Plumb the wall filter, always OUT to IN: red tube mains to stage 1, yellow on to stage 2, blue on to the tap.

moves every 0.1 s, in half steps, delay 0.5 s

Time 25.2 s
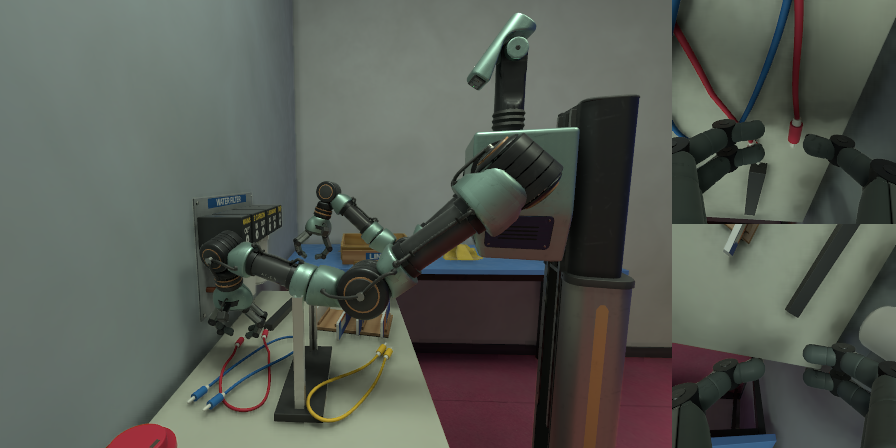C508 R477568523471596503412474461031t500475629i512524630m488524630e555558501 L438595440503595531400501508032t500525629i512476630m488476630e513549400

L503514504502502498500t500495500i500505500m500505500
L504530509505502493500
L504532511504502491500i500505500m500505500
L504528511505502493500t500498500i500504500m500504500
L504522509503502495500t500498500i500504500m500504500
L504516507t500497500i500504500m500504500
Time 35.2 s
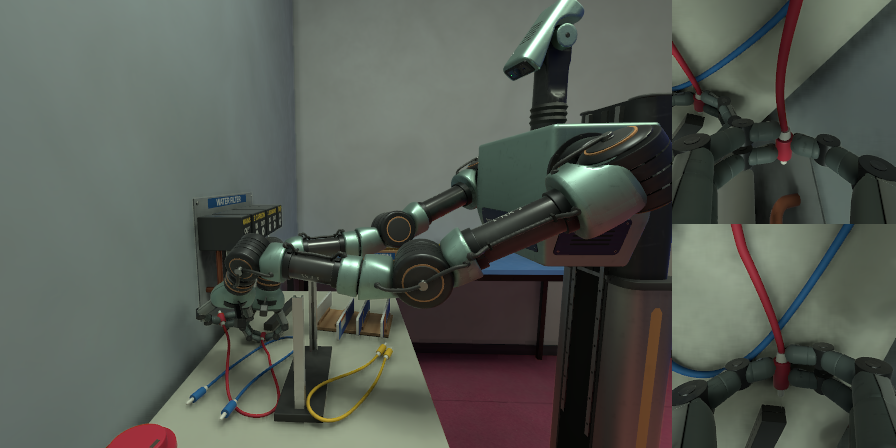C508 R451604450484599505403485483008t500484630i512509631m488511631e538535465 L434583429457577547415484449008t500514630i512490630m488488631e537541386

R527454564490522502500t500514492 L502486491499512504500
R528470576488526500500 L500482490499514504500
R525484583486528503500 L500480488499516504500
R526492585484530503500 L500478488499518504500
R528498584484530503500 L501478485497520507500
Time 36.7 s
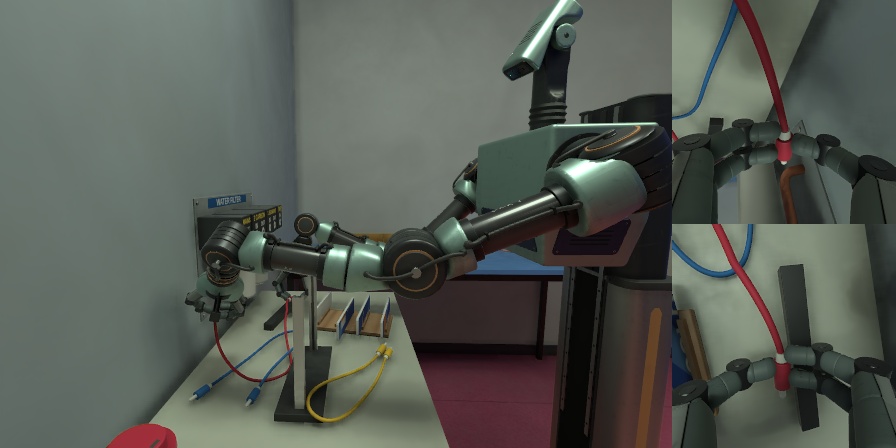C508 R464591486477597492407480530007t500485630i512508631m488511631e553560488 L433575424466575557406475476008t500514630i512490630m488488631e532535379

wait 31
L504484497
L504466497502500502500
R500496502502502502500 L505444495504500501500
R501496504 L505434493506500501500
R503496505502500500500 L505424493508498500500
R503496505504500499500 L505422493508498500500
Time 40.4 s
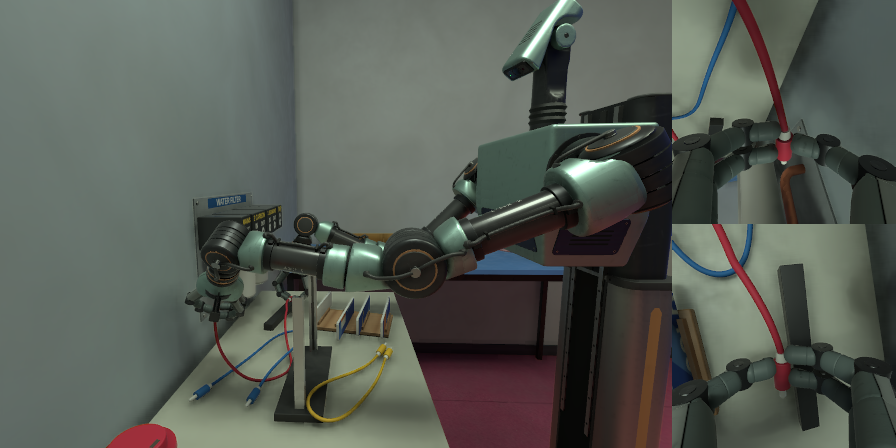C508 R464591486477597492407480530007t500485630i512508631m488511631e553560488 L433575424465575557406475476008t500514630i512490630m488488631e532535379

R501496506 L505424495506500501500
R501496504502502502500 L505428493506500501500
R503496504 L503442495506500501500
R502498502502500500500 L503458495
L504478497502500500500
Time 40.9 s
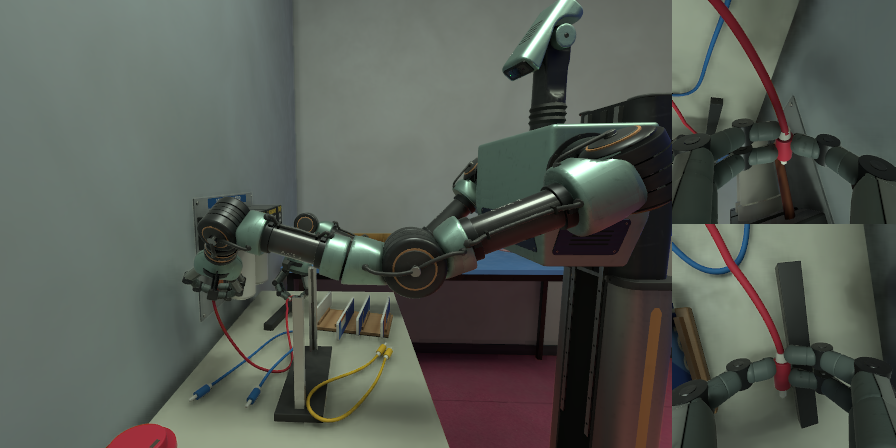C508 R464591487477597494407480531007t500485630i512508631m488511631e553559488 L433559422464571560407475474008t500514630i512490630m488488631e531534378

hold
hold
hold
hold
hold
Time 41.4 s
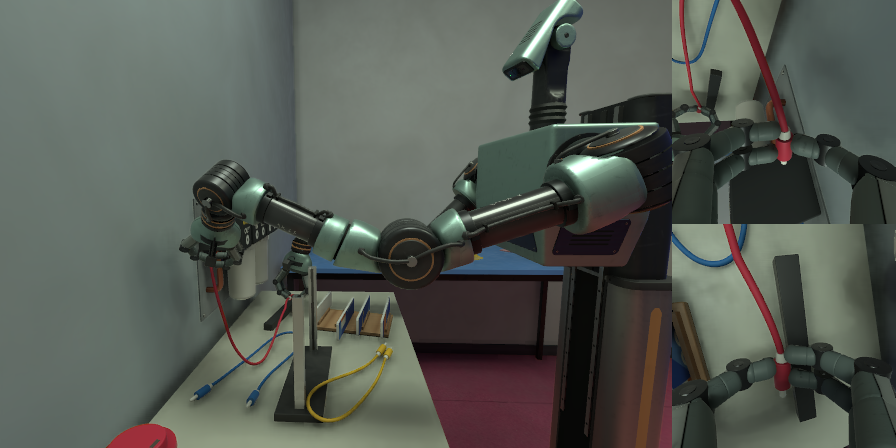C508 R464591488477597496407479531007t500485630i512508631m488511631e553559488 L433544421464568564407476473008t500514630i512490631m488488631e529530377

hold
hold
hold
hold
hold
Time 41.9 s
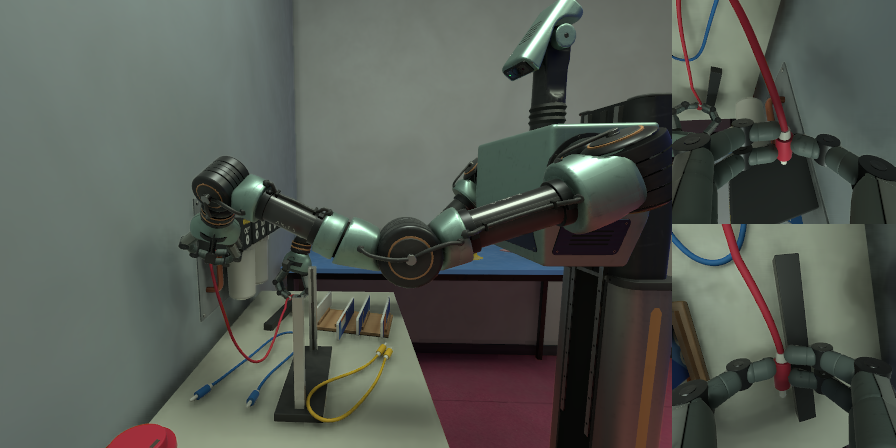C508 R464591488477597496407479531007t500485630i512508631m488511631e553559488 L433544421464568564407476472008t500514630i512490631m488488631e529530376

hold
hold
hold
hold
hold
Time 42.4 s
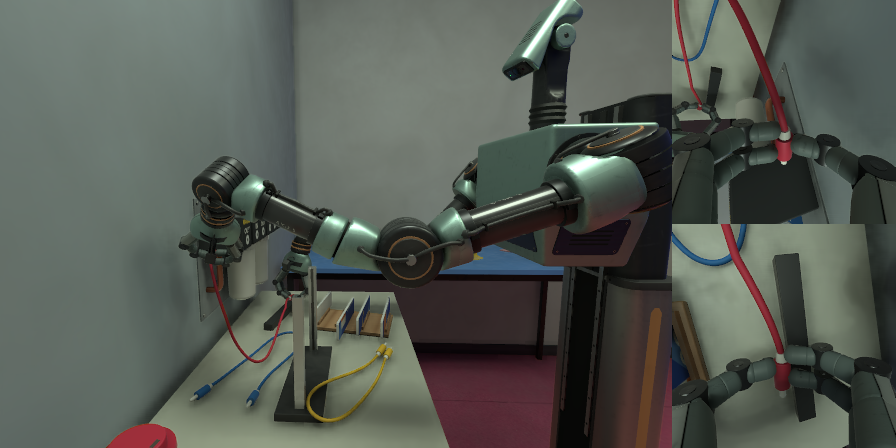C508 R464591488477597496407479531007t500485630i512508631m488511631e553559488 L433544421464568564407476472008t500514630i512490631m488488631e529530376

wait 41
R502494500 L504494499
R502486500e498488500 L504488499e498484500
R502476500e498476500 L504476499e498474500
R502468500e498466500 L504466499e498462500
R504460499e498460500 L504460499e498456500
R504452499e496456501 L502452500e496450501
R502446500e494454499 L502446500e496448499
R502450500e494454501 L504450499e496450501
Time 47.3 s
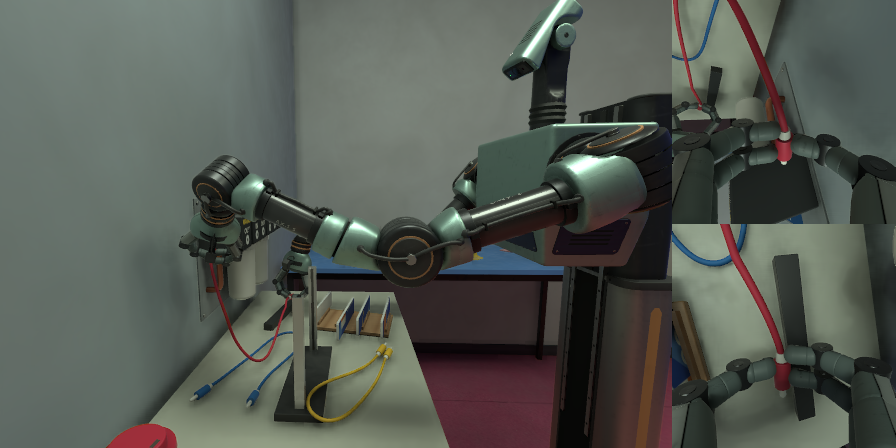C508 R464589488477597496407479531007t500485630i512508631m488511631e553557488 L433542421464568564407476472008t500514630i512490631m488488631e529528377

R502454500e496454501 L504454499e498452500
R502458500e498456500 L504458499e498454500
R502454500e496456501 L504454499e498452500
R504458499e498458500 L504458499e498454500
R502460500e498458500 L504460499e498454500
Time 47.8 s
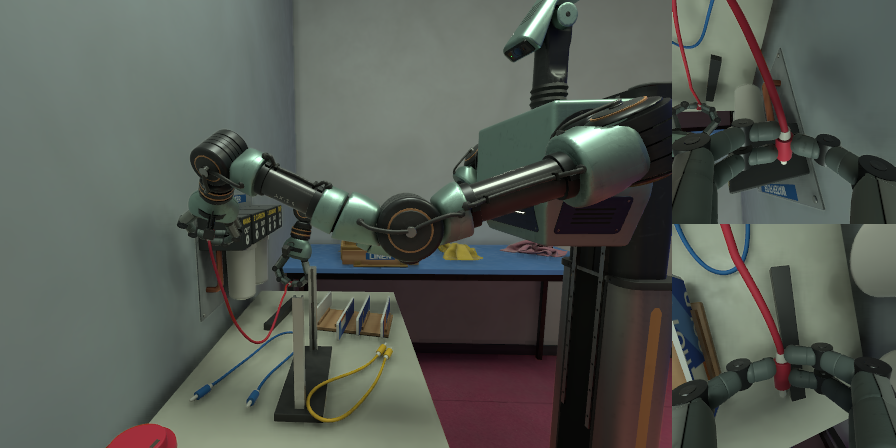C508 R464576488477597496407479531007t500485630i512508631m488511631e553546488 L433529421464568564407476472008t500514630i512490631m488488631e529516377

R502458500e498456500 L504458499e498452500
R502456500e496456501 L504456499e498452500
R502456500e498456500 L504456499e498452500
R502456500e498456500 L504456499e498452500
R504458499e498456500 L504458499e498452500
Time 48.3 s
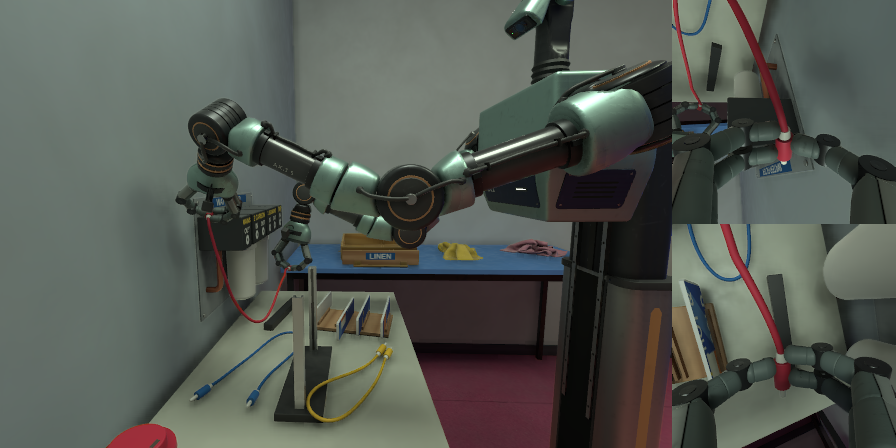C508 R464566488477597496407479531007t500485630i512508631m488511631e553535488 L433519421464568564407476472008t500514630i512490631m488488631e529505377

R504458499e498456500 L502456500e498450500
R502456500e498456500 L504456499e498452500
R502456500e496456501 L504456499e498454500
R502456500e496456501 L504458499e498452500
R502456500e496454501 L504456499e498450500
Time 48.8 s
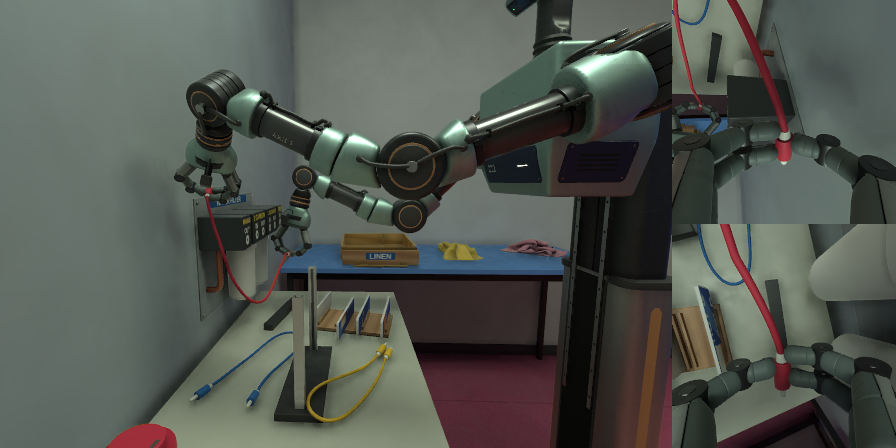C508 R464554488477597496407479531007t500485630i512508631m488511631e553524488 L433507421464568564407476472008t500514630i512490631m488488631e529494377

R502456500e496454501 L504456499e498450500
R504456501e498456500 L504456499e498452500
R504456501e498456500 L504456499e498452500
R502462500e498456500 L504462499e498454500
R502470500e500460498 L504472499e500460500
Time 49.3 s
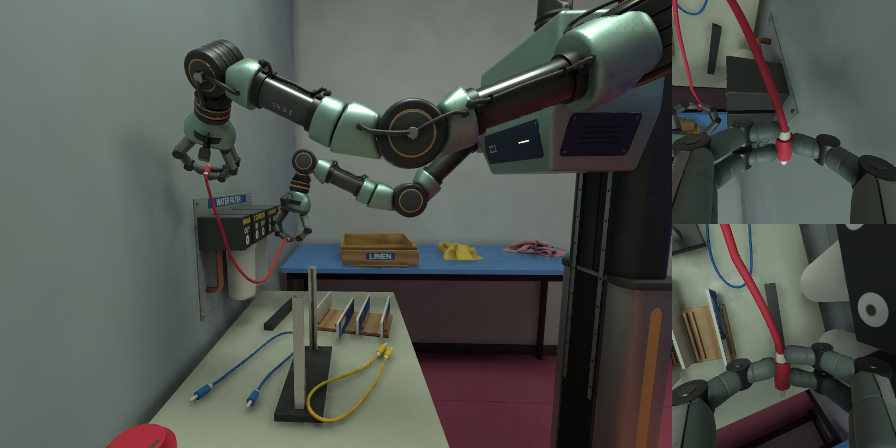C508 R464543488477597496407479531007t500485630i512508631m488511631e553512488 L433495421464568564407476472008t500514630i512490631m488488631e529483377

R502482500e498474500 L504482499e498472500
hold
R502496500
hold
hold
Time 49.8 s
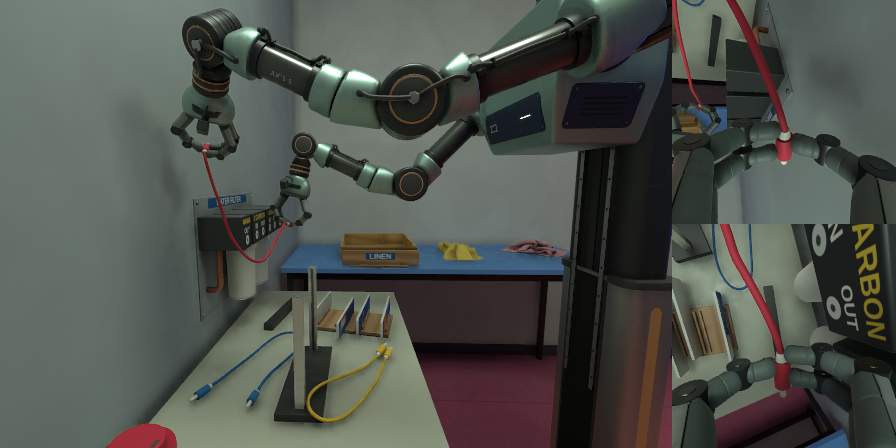C508 R464533488477597496407479531007t500485630i512508631m488511631e553502488 L433486421464568564407476472008t500514630i512490631m488488631e530472377

L504494499
hold
hold
R505488497502492502500 L511496494500496498500
R509478494504480501500 L520498486497488495500
